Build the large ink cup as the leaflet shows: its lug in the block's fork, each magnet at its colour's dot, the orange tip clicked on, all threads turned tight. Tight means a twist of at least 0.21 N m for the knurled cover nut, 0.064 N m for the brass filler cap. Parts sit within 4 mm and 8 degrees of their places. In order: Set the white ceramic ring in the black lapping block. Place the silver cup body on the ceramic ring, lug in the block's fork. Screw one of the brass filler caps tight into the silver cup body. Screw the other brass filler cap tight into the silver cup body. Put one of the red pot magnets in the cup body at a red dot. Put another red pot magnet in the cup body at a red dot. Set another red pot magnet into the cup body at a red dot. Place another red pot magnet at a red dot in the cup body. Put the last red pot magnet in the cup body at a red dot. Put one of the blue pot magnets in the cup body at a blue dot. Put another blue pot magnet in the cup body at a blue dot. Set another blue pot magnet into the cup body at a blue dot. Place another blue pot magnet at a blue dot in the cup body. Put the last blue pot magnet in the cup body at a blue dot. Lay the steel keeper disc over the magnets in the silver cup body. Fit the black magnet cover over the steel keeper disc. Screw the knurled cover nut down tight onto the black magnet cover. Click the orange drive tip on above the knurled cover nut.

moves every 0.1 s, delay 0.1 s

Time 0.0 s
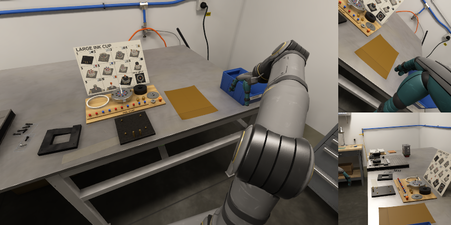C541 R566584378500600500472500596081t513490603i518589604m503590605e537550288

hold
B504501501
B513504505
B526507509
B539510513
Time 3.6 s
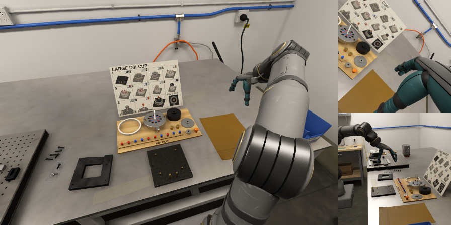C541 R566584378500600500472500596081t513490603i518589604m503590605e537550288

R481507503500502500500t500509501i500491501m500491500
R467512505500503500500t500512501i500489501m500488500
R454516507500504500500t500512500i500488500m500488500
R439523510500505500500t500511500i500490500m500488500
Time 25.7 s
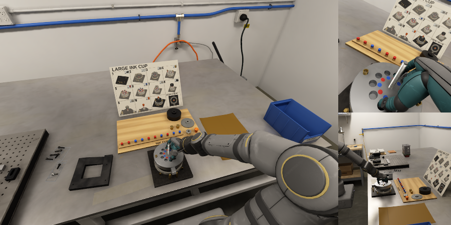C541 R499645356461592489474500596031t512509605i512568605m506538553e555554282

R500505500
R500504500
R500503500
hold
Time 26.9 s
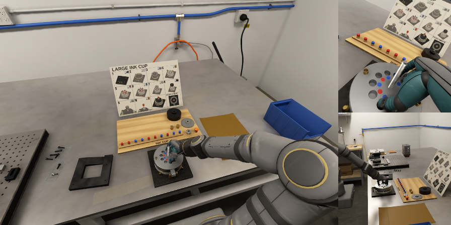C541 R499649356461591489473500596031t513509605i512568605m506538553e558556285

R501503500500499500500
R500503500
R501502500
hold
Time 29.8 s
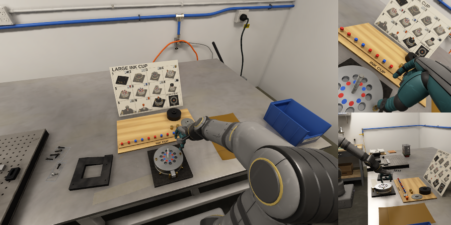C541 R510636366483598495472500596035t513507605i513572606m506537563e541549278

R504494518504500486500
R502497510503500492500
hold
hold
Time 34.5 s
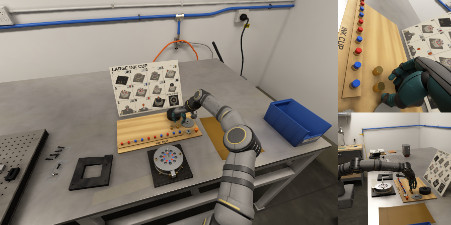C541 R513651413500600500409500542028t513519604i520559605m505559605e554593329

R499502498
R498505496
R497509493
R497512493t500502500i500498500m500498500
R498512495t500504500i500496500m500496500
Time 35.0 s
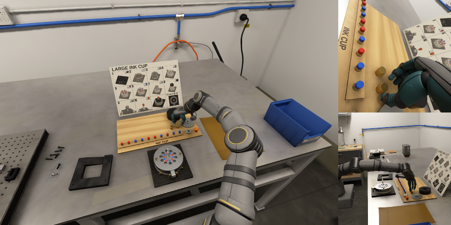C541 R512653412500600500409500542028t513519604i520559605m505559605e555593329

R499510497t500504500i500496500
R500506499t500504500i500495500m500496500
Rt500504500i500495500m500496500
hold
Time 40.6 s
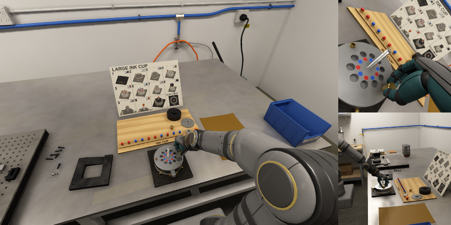C541 R512645359500600500458500591011t514528604i519550605m505552604e542549278

R501501500500516500500
R501501500499516500500t500516494i499493497
R501502499499516500500t500515495i499494498m499492497
R501501500499517500500t500513495
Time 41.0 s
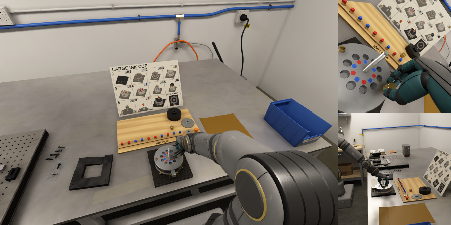C541 R512645359500600500479500598011t513528604i520550605m505552604e534548275

R501501500500519500500t501514495
R501501501500520499500m500491496
R501500501501520499500t501514495i498492497m500490496
R501500501501519499500t501515495
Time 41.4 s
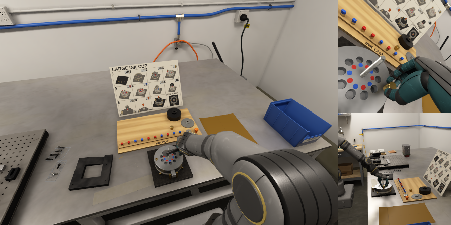C541 R512646359500600499501501600010t513529603i521550605m504553605e533548276

R501500501501521500500
R502501501500534500500t501516494
R502501501499549500500
R502501501499561499500e449507519
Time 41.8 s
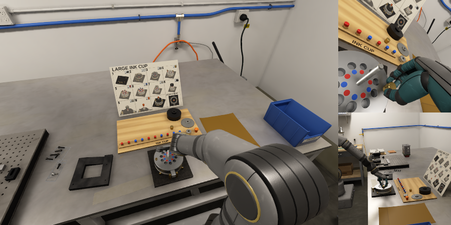C541 R512646359500600500528500596010t513528604i521549605m504552604e531548278

R503501500499566499500e431514516
R502500500500567499500e420523513
R501499500501567499500
R500500500501567499500
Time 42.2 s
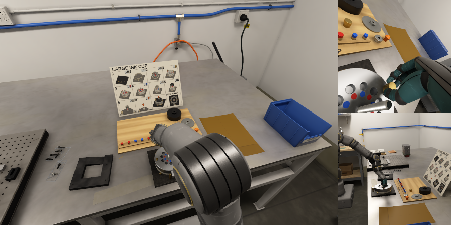C541 R513646359500600499587501550010t513528604i521549605m504551604e511552284

R501500499500567500500
R500500499499567501500
R500500500499564501500t500513495i498494498m500493497
R499500500499546501500t500505498i499498499m500497499
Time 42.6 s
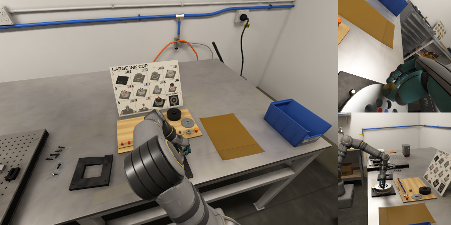C541 R513646359500600501596500471010t513528604i521549605m504552604e493564293

R499500500t500499500i500501500m500501500
R499500500500508501500t500499500m500501500
Rt500498500i500502500m500502500
Rt500498500i500502500m500502500
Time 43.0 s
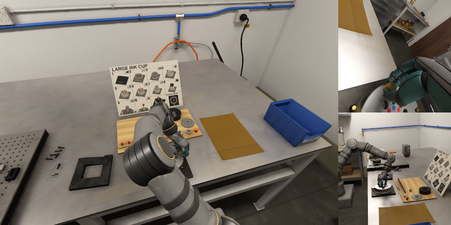C541 R513646359500600500577500436013t513526604i521551605m504553605e490571301

Rt500496500i500504500m500504500
Rt500497500
Rm500501500
Ri500502500
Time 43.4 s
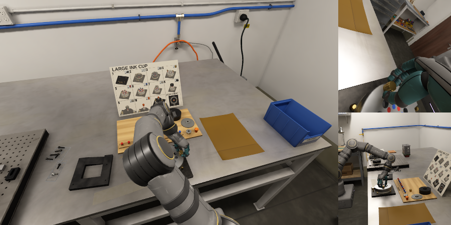C541 R513646359500600500576500436021t513522604i521555605m504557605e490571301

Rt500499500i500502500m501500500
R501499501t500499501m501501501
hold
Ri499501500
Rt500499500
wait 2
R500499499500479500500m501500500e502490486
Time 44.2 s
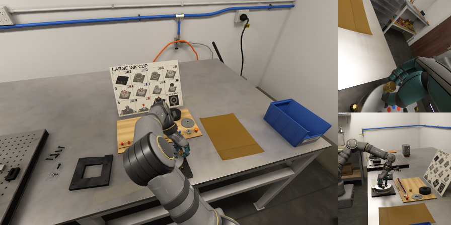C541 R513646359500600500577500436025t512521604i520558605m505558605e490571301

R500499499500457500500
R499499498500442500500e512471461
R500499498500437499500
R500500499500436500500e532467462
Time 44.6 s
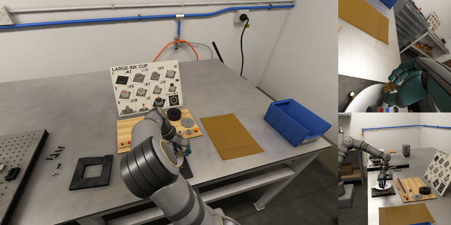C541 R513645359500600500598500479025t512520604i520558605m506558605e492565293

R500500499500436500500
R500500499500437500500e555469473
R500500499501437500500
R501501498500437500500
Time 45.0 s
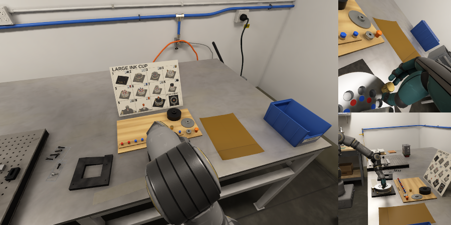C541 R513645358500600500589500545025t512520604i520558605m506558605e505554281

R500503498499437500500e611492505
R500504499499436500500e607506505
R500500501501437501500e592517497
R501498500501439501500e579524493
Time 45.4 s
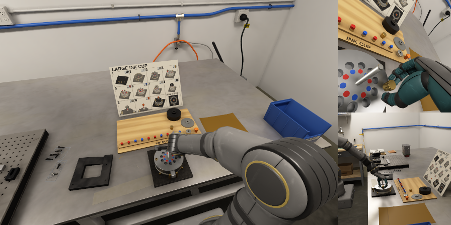C541 R513646357501600498523501597025t512520604i520558605m506558605e539549281

R502498501501441501500
R503498502501443500500
R503500502501443500500
R502501501500441500500
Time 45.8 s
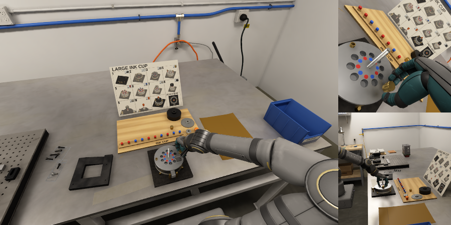C541 R513645358501600500454500589025t512520604i520558605m506558606e569562281

R500502501500438500500
R499501501500436501500
R500501501500436501500e507566545
R500500501500436500500
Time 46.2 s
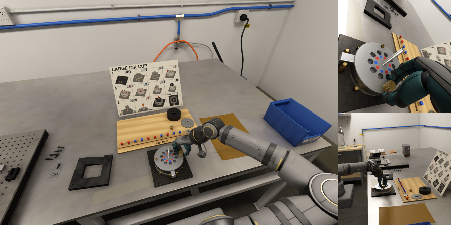C541 R513645358500600500406500534025t512520604i520558605m506558606e589592290

R500500502500436500500
R499500502500436500500e472519553
R499500502500436500500i500501500m500499499
R499499502500436499500t500505500i500496500m500494499e462506547
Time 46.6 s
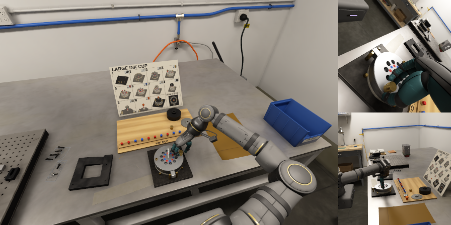C541 R513646358499600500409499459025t512520604i520558605m506558606e585606307

R499499502500437499500m500495500e458490542
R498498502500450499500m500496500e465483530
R499498502501471499500t500504500i500496500m500501500
Rt501500500i500501500m500499500
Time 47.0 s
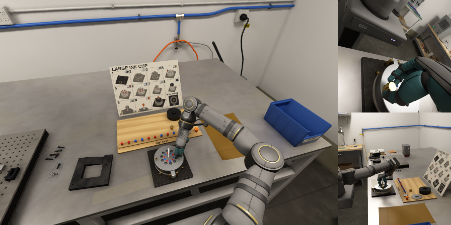C541 R513646358499600499456499410017t513525604i520554605m506554605e572605322

Rt501505499i500498500m499496499
Rt501510497i499496499m499493498
Rt500507498i500497499m500495498
Rt500507498
Rt500509497i500497499m500494498
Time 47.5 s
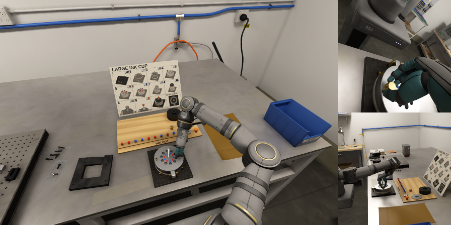C541 R513646359500600500460500408013t513527604i520553605m505553605e570604323

R500499500500513500500t501510496i499496498m499493497e507487491
R501499500500534500500t501511496i499494498m499492497
R501499500500552500500i499495499
R501499500500561500500t501513496i499494499m500491497
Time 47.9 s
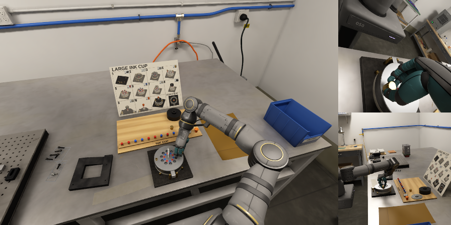C541 R513646358500600501447501415012t513528603i520552604m505553605e572601320

R501499500500563501500t501515495i499493498m500490496
R501499500500564501500t501517494i499492497
R501499499500564501500e519471446
R501499499500564501500
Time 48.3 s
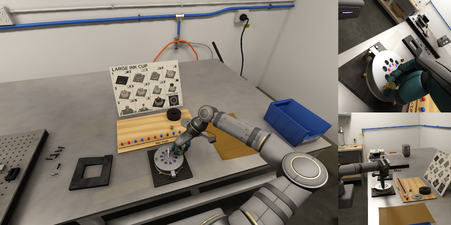C541 R513646358501600501401501483011t513528604i520552605m505553605e583594305

R501499499500563501500
R501499499500563501500
R500498500500563501500
R500498500501562501500m499488495e414418465
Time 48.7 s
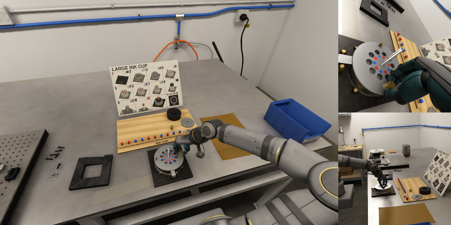C541 R513645358501600500412501548011t513529604i521552605m505553606e581576288

R500498500501557501500e400432472
R500499500501549501500e404454479
R501501500500543501500e420474486
R501503499499542501500
